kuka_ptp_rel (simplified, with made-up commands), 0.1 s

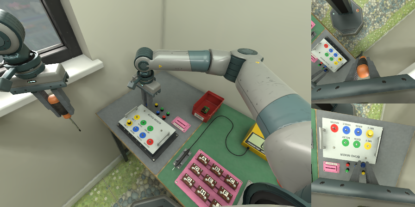R joints 81 25 -87 101 -99 90 -49, 587 -71 91, 1 0 -100, 82 57 0, 18. L joints 113 49 -103 126 -75 85 -103, 476 227 256, 1 0 -100, -3 100 0, 29. Torso joints 705. Base. Head -12 49. Camera 132 -15 627, 64 -14 -75, -21 -98 0

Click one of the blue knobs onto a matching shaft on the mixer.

R: PTP_REL {A1 -0.22, A2 -1.30, A3 -0.16, A4 2.10, A5 -0.24, A6 0.40, A7 3.37}
R: GRIP(0.0)
L: GRIP(0.0)
